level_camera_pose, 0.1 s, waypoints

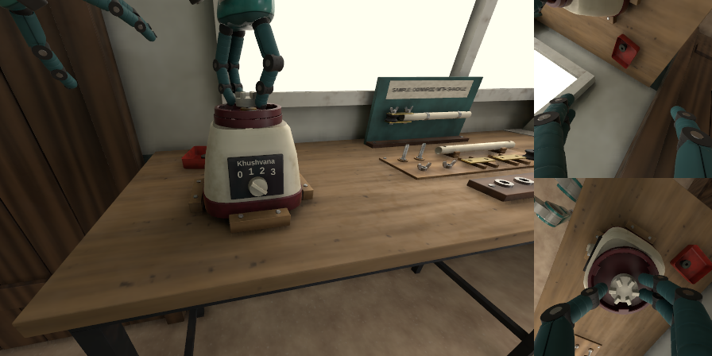R -30 30 345, -1 100 0, -70 -1 71, 41, tips 0 -30 145, 12 29 147, -12 29 146. L -257 -30 384, 16 67 73, -82 50 -29, 126, tips 0 75 145, 12 -74 147, -12 -74 146. Base. Head 4 27. Camera 206, 0 45 89, 100 0 0
R493507336499600500430499571041t500500500i500500500m500500500 L436492346516567573418550471126t500500500i500500500m500500500 B500500500 E500500

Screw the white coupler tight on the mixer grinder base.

R493507336500600500414500551041t500501500 L436493346516567572419550471126t500499500i500500499 E501499
